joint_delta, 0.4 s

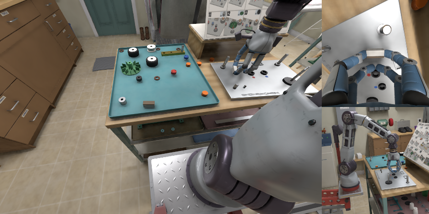R joints 34 7 117 0 57 -10, 669 -234 28, -1 1 -100, 91 -41 -1, 35, tips 18 -25 146, 18 26 146, -18 8 142, -18 -8 142. Torso joints 156. Base. Camera 318 179 317, 57 -9 -81, -16 -99 0

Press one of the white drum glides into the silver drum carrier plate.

R471490502444501560486t500505499i500493499m500511504r500489504 B500500500
